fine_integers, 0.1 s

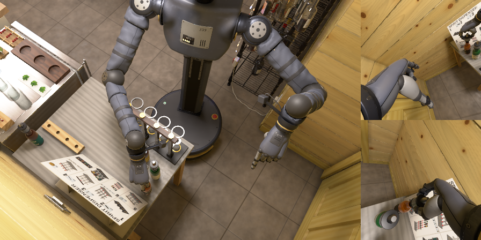R 665 -51 220, 2 -2 -100, 91 41 1, 27, tips 15 25 124, 24 66 125, 6 68 125, -10 42 57, -21 38 54. L 521 340 502, 0 0 -100, -97 26 0, 72, tips 15 12 123, 15 -106 124, 6 -44 74, -10 -40 66, -21 -39 60. Base. Camera 920 121 1463, -41 -8 -91, -27 96 4
66544,-5146,22031,16909,26221,-71,2712,1544,2466,12415,2351,6580,12516,630,6775,12523,-971,4169,5667,-2055,3824,5377,52075,34029,50164,19111,-24918,9,7198,1502,1230,12298,1485,-10563,12367,628,-4373,7420,-1003,-3998,6628,-2103,-3867,5997,0,0,0

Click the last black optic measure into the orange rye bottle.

66637,-5168,21186,16953,26296,-127,1223,2037,6620,10593,2086,4427,11723,561,4612,11608,-988,4183,5618,-1982,3826,5423,52067,34016,50168,19111,-24919,11,7151,1503,1198,12309,1453,-10654,12374,625,-4377,7500,-1008,-4003,6620,-2104,-3848,6030,8,-1,0
